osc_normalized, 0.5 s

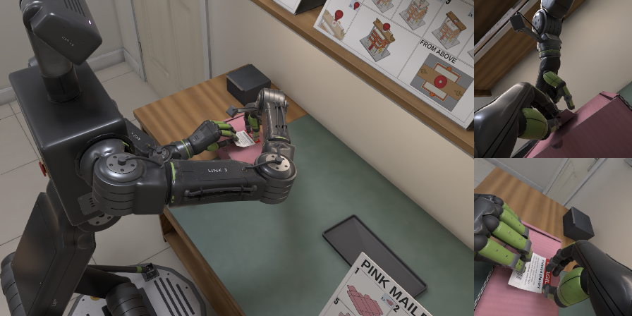R 513 48 895, -1 -1 -100, 28 96 -1, 20, tips 15 29 124, 24 64 125, 6 64 125, -10 40 66, -22 39 60. L 446 57 892, 86 2 -52, -52 8 -85, 0, tips 16 -44 124, 22 -54 125, 4 -53 125, -12 -50 120, -28 -51 110. Base. Camera -70 -857 1893, 35 60 -72, 86 -51 -1

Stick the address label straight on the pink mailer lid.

[0.003, 0.025, -0.103, 0.000, 0.000, 0.000, 0.59, 0.000, 0.000, 0.000, 0.000, 0.000, 0.000, 0.000, 0.000, 0.000, 0.000, 0.000, 0.000, 0.000, 0.000, 0.000, -0.001, -0.005, -0.001, -0.002, 0.018, 0.001, 0.99, 0.000, 0.000, 0.000, 0.000, 0.000, 0.000, 0.000, 0.000, 0.000, 0.000, 0.000, 0.000, 0.000, 0.000, 0.000, 0.000, 0.000, 0.000]
